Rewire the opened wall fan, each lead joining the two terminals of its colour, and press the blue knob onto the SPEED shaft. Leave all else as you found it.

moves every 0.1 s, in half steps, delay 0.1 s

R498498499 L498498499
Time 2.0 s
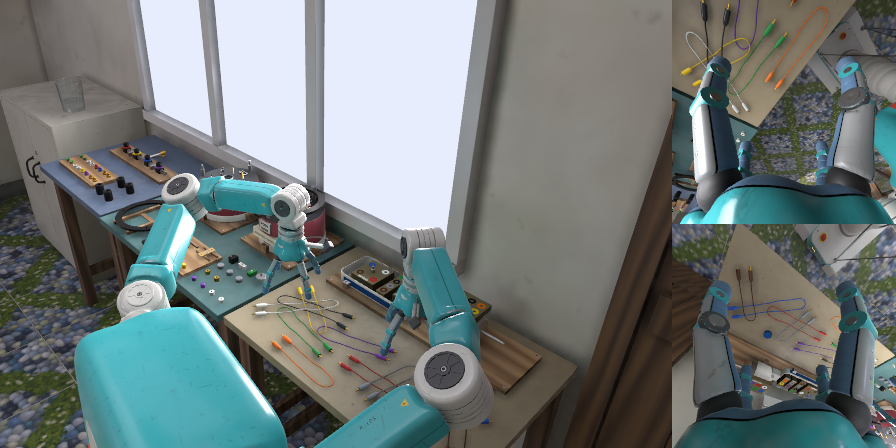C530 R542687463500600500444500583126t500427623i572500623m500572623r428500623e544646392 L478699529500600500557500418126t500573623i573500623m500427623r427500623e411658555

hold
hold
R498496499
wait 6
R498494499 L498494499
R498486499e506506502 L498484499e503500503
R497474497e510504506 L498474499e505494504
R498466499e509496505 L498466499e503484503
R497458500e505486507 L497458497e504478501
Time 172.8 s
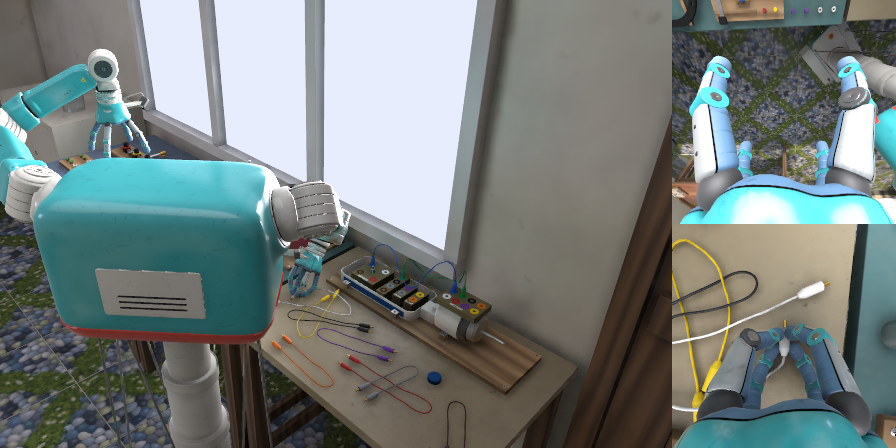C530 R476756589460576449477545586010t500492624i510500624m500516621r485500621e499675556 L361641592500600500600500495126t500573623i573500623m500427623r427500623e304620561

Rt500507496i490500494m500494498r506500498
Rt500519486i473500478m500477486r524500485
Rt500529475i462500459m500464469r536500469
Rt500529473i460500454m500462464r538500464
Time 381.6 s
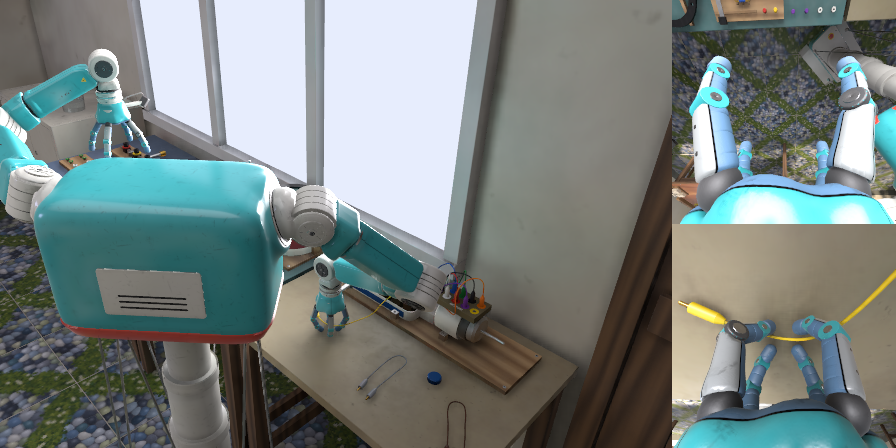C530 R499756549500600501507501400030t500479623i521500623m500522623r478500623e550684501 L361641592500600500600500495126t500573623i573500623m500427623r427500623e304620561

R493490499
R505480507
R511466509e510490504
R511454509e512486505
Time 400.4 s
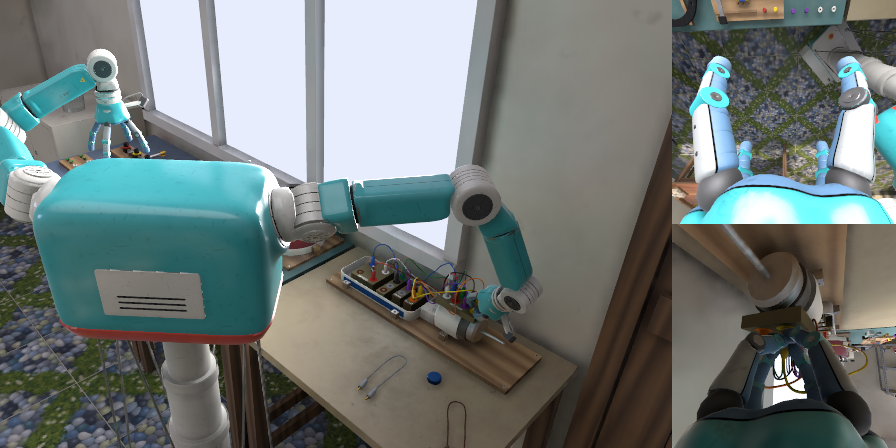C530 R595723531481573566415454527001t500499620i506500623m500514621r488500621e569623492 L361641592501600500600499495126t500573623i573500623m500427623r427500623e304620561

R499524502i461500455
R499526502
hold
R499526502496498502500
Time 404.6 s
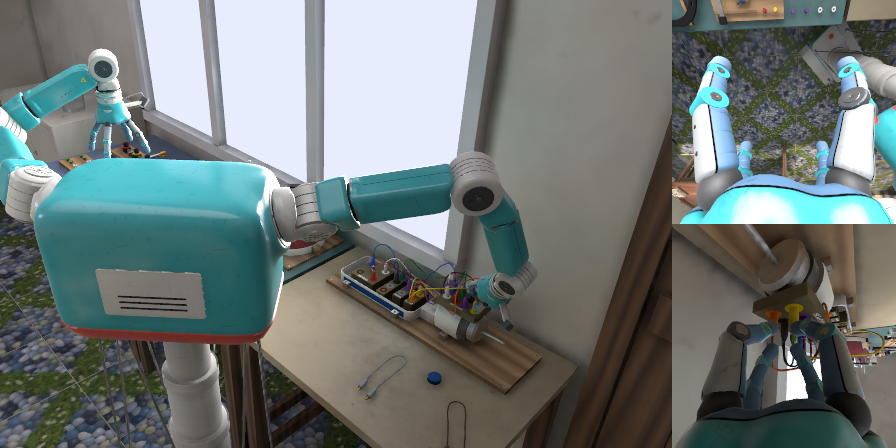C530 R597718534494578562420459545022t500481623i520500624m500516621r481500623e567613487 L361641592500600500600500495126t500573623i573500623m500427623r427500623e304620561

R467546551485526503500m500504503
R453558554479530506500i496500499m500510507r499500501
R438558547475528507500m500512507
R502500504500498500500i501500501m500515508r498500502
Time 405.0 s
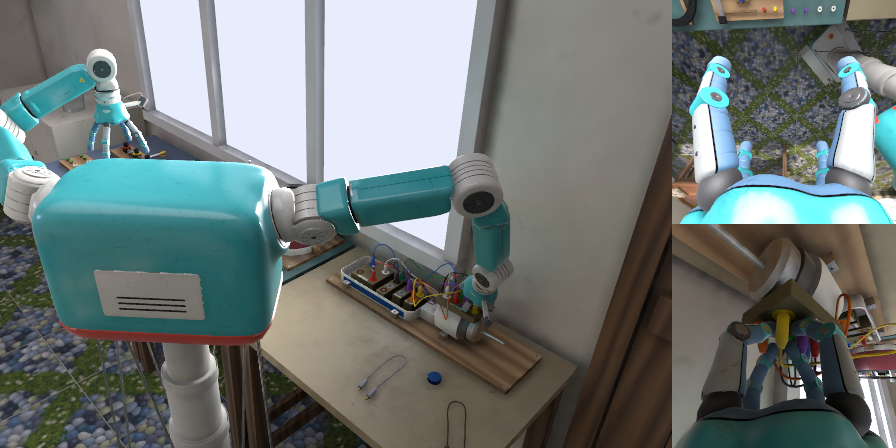C530 R594723538507585552432466565014t500483623i516500622m500511619r481500622e567613487 L361641591500600501600500495126t500573623i573500623m500427623r427500623e304620561

R506496505509488502500t500497501i504500502m500515506
Ri504500501m500514504
Ri502500500
Ri501500500m500505501r497500502
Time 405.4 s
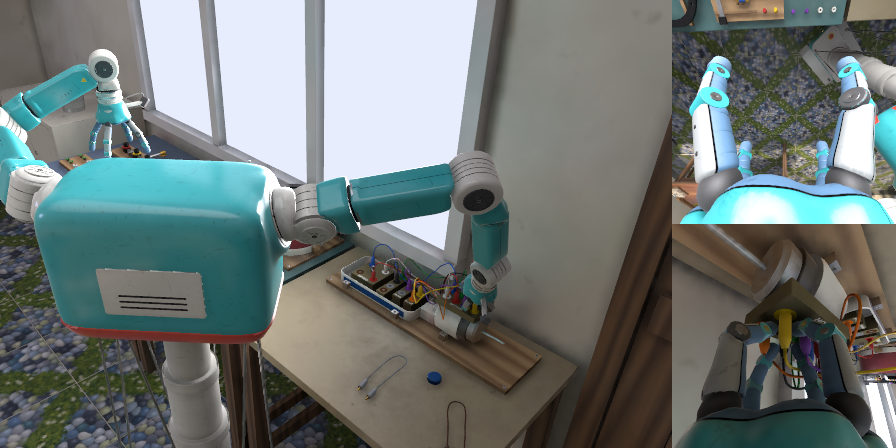C530 R594722539507584553431466564029t500481623i519500623m500523626r483500622e567613487 L361641592501600500600499495126t500573623i573500623m500427623r427500623e304620562

Rm500502500
Rm500500499
Rm500499499r497500502
R497504503m500499499
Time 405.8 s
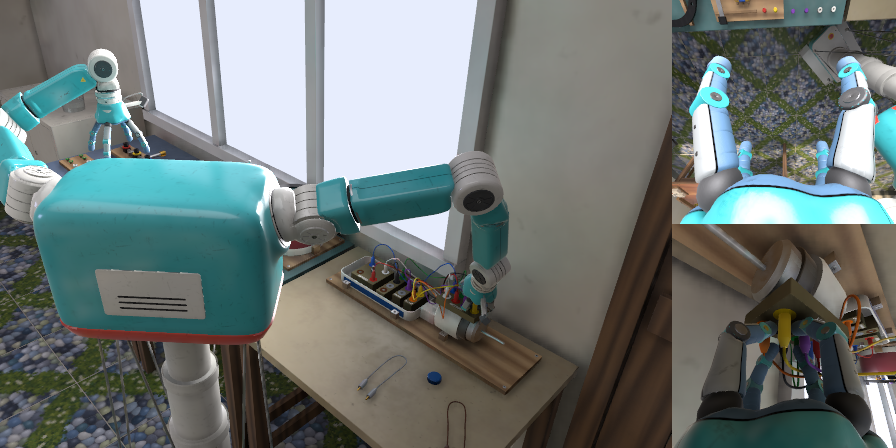C530 R594722539507584553431466564030t500481623i519500623m500524625r482500623e567613487 L361641592501600500600500495126t500573623i573500623m500427623r427500623e304620561

R496492505m500498499r496500502
R493476502496500505500m500498499
R474462491488502511500m500498499
R450450478481504516500m500498499
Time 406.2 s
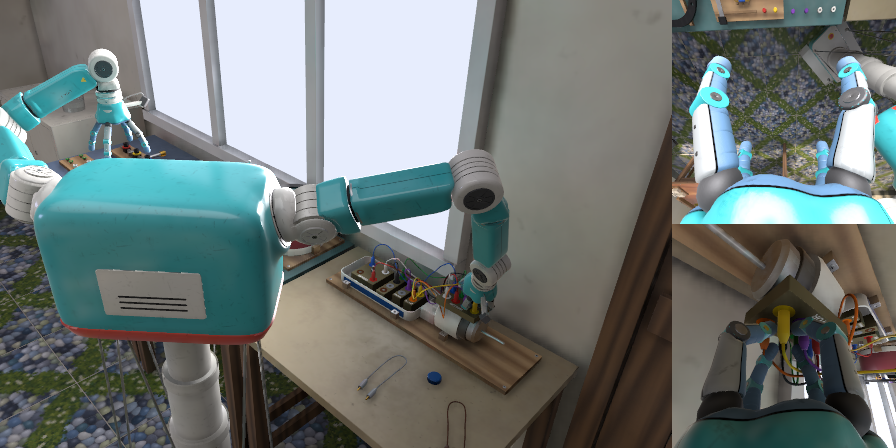C530 R594719538506586551432466565027t500481623i519500623m500521624r482500624e566609485 L361641592500600500600500495126t500573623i573500623m500427623r427500623e304620561

R429458463474506517500m500498499r497500500
R405482447468508525500t500506498r501500499
R422490456470510519500
R458498475481506513500r504500498
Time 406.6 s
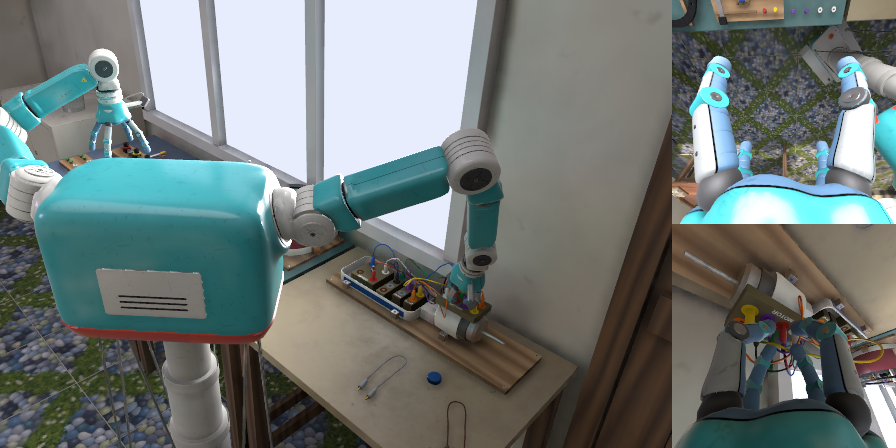C530 R578713531496594534440470574025t500480623i519500623m500519623r478500624e561597487 L361641592500600500600500495126t500573623i573500623m500427623r427500623e304620561

Rr502500499e501500496
hold
Re503508484
hold
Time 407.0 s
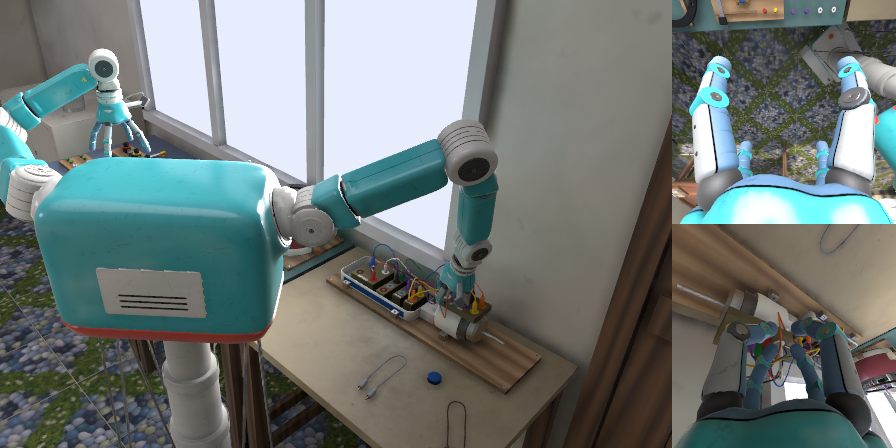C530 R575713529493595529442472577024t500481623i519500623m500519623r481500623e561598485 L361641592500600500600500495126t500573623i573500623m500427623r427500623e304620561

Re503508484
hold
Re503508487
hold
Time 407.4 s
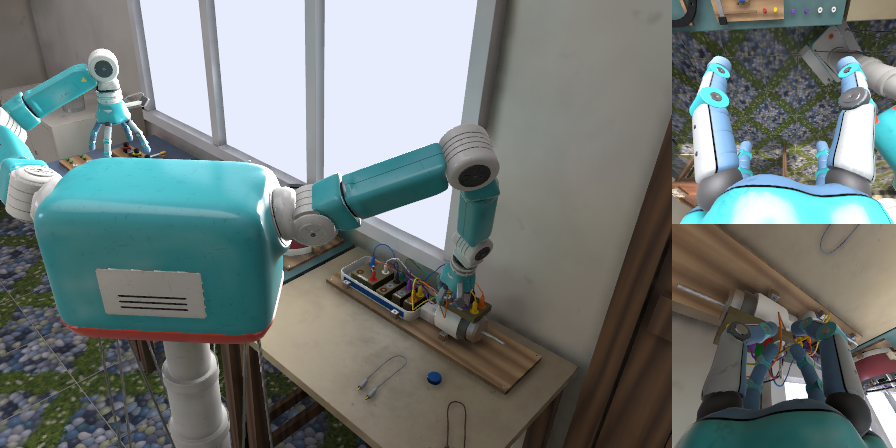C530 R576713529493595529442472577024t500481623i519500623m500519623r481500623e562599483 L361641592500600500600500495126t500573623i573500623m500427623r427500623e304620561

Re502508486
hold
Re502508486
Re502510486
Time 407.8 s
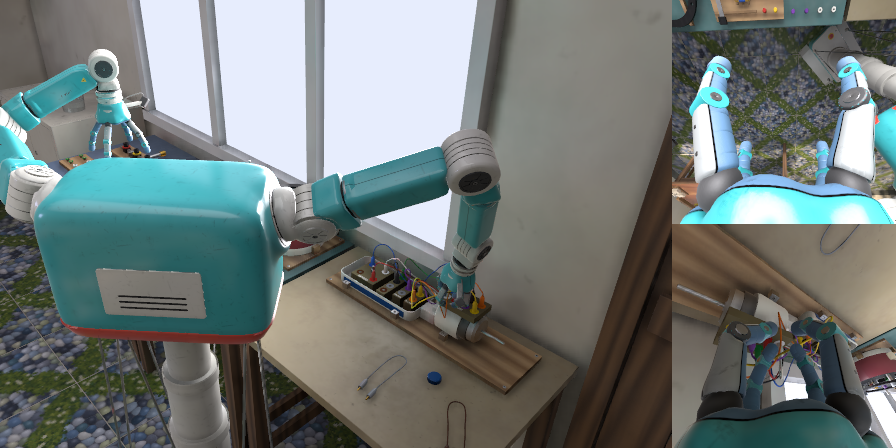C530 R576713529493595529443472577024t500481623i519500623m500519623r481500623e562600480 L361641592500600500600500495126t500573623i573500623m500427623r427500623e304620561

R488500495495500503500t500497500i502500500m500502500r497500500
R451510474477506512500e502502507
R419522456459512520500r498500500e506508518
R407530451449516522500e513522527
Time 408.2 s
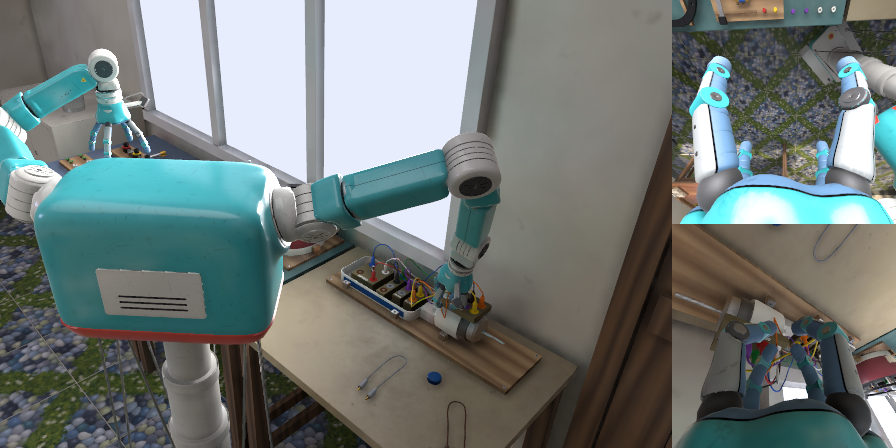C530 R569715525488597519446478581028t500479623i521500623m500521623r479500623e563601481 L361641592500600500600500495126t500573623i573500623m500427623r427500623e304620561

R408538450445518521500
R411542450445518518500
R413546451444518515500
R412546452446516514500
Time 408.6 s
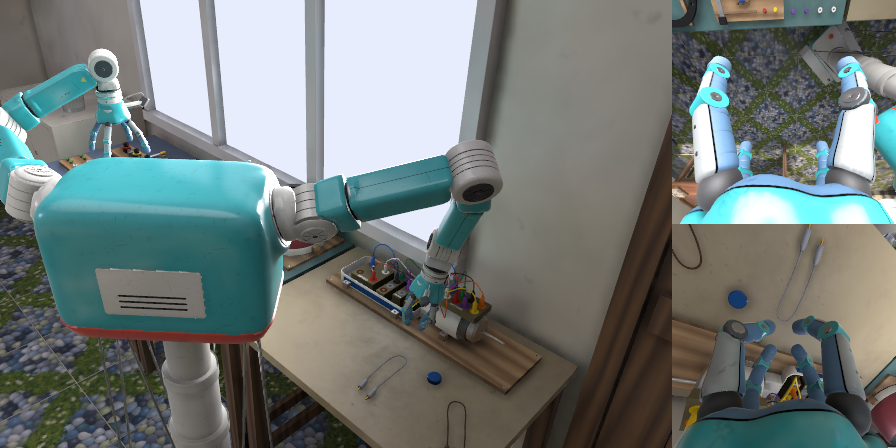C530 R549724514474595482459505591029t500478623i521500623m500521623r479500623e567612488 L361641592500600500600500495126t500573623i573500623m500427623r427500623e304620561

R412550452448514511500
R413556454451512508500e507598559
R422560459457510507500e499596565
R441558470466508505500e490578573
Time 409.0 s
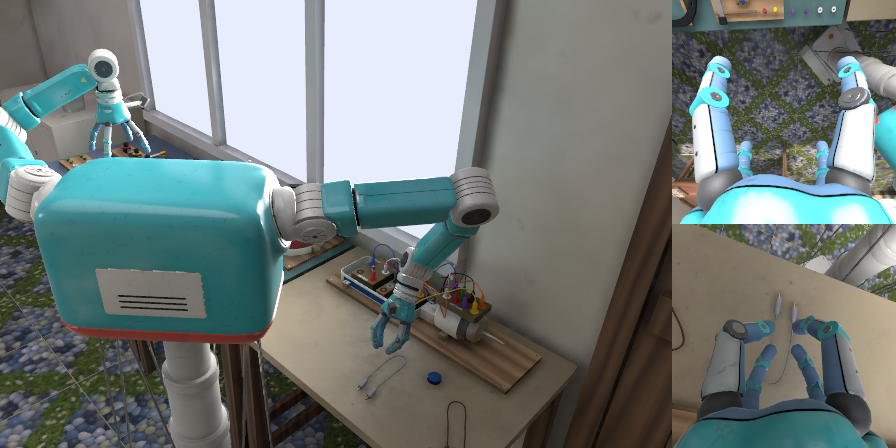C530 R530735503464580452466536587029t500478623i521500623m500521623r479500623e569632500 L361641592500600500600500495126t500573623i573500623m500427623r427500623e304620561

R460558476475504502500e481570574
R475550486483502501500e483554554
R488540492e488542526
R497524497
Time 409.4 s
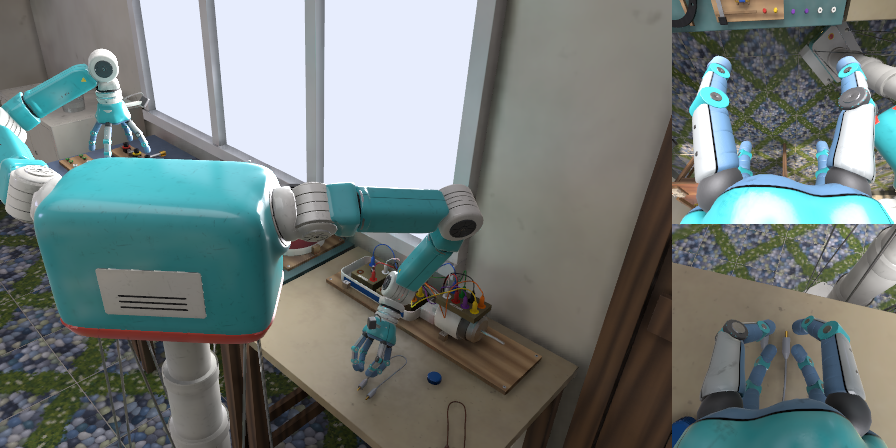C530 R522747499460570441468550580029t500478623i521500623m500521623r479500623e566644512 L361641592500600500600500495126t500573623i573500623m500427623r427500623e304620561

hold
hold
hold
hold
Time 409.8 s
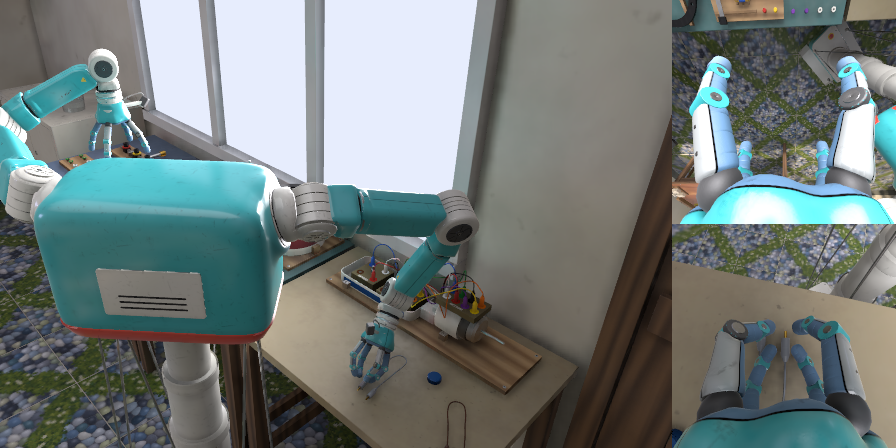C530 R522749499460570441468550580029t500478623i521500623m500521623r479500623e565645512 L361641592500600500600500495126t500573623i573500623m500427623r427500623e304620561

R500500500
R500506503
R499516504500502500500
R500526506
R500532506501502498500
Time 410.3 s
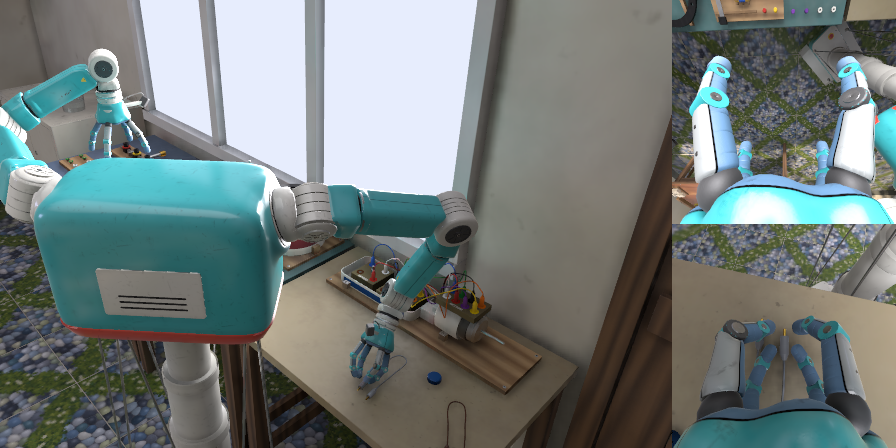C530 R522752500460570441468550581029t500478623i521500623m500521623r479500623e564648513 L361641592500600500600500495126t500573623i573500623m500427623r427500623e304620561

R500526503
R499518502
Rt500505500i495500500m500499502r501500502
R501512498m500506503r495500503
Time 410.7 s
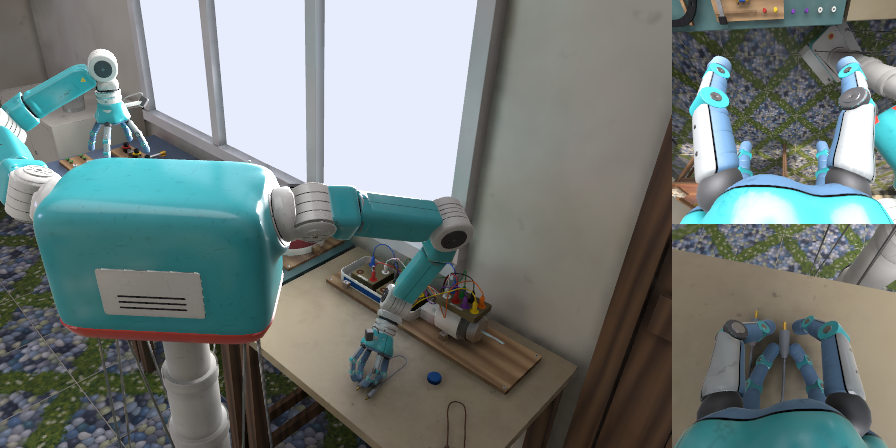C530 R522755500460570441469550581024t500478623i521500623m500516620r485500620e564651514 L361641592501600500600499495126t500573623i573500623m500427623r427500623e304620561

Rt500505500i495500500m500506503
Rt500505500i495500500
Rt500505500i495500500
Rt500505500i495500500
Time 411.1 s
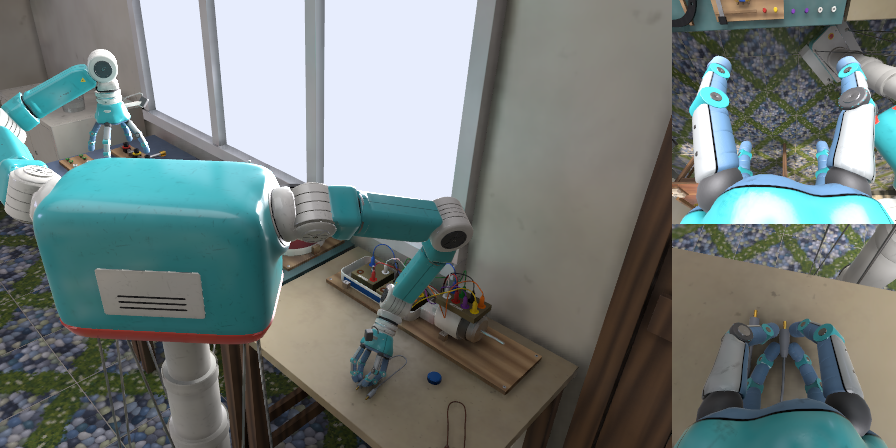C530 R522756501460571442469550581017t500485623i516500623m500515620r486500621e564651514 L361641592501600500600499495126t500573623i573500623m500427623r427500623e304620561

Rt500505500i495500500
Rt500505500i495500500
Rt500505500i495500500
Rt500505500i494500500
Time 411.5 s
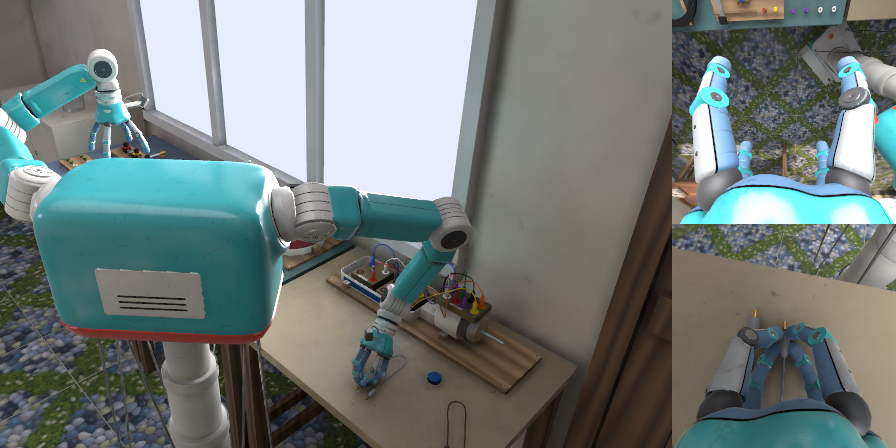C530 R522756501460571442469550581010t500491623i510500624m500515620r486500621e564651514 L361641592501600500600499495126t500573623i573500623m500427623r427500623e304620561

Rt500505500i494500500
Rt500502499i497500498m500504502r496500502
Rt500513490i479500485m500486493r514500492
Rt500525479i465500467m500471479r529500479
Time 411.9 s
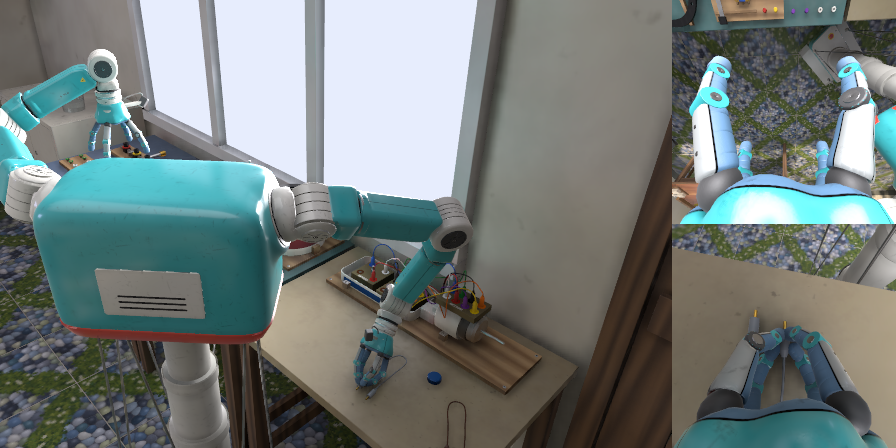C530 R522756501460571442469550581007t500494623i507500624m500515620r486500620e564651514 L361641592501600500600499495126t500573623i573500623m500427623r427500623e304620561

Rt500531470i460500452m500463466r537500465
Rt500528473i460500453m500464467r536500466
Rt500527474
Ri460500454
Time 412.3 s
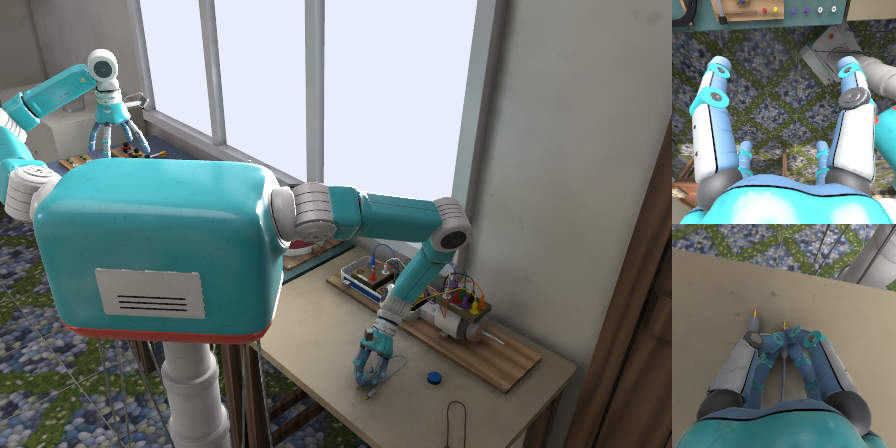C530 R522756501460570441469550581003t500497620i507500623m500513620r487500620e564651514 L361641592501600500600499495126t500573623i573500623m500427623r427500623e304620561

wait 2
R503492497
R504474501503496500500
R505454512512482508500t500525476i461500455r536500466
R506444524524464518500t500521482i465500465m500469475r531500475
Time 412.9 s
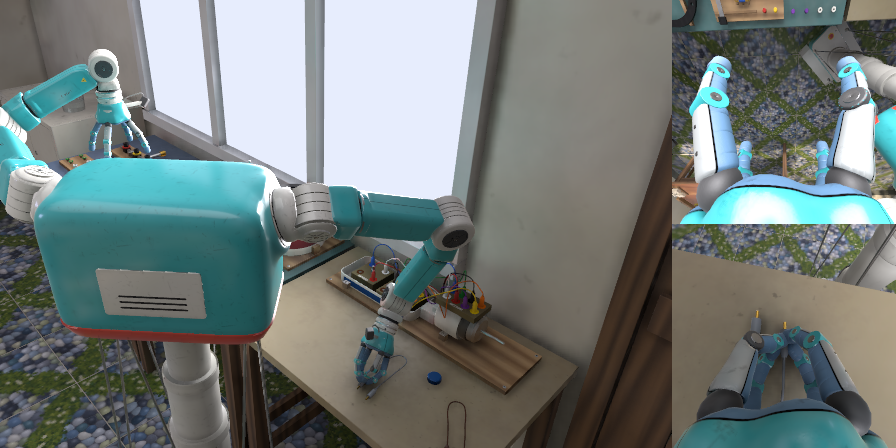C530 R522752501461571441467548581002t500498620i506500622m500514620r487500620e565647513 L361641592500600500600500495126t500573623i573500623m500427623r427500623e304620561

R508448533530450523500t500518486i469500472m500473481r527500480
R510458538532444525500
R511466539533442526500
R510470538532440525500
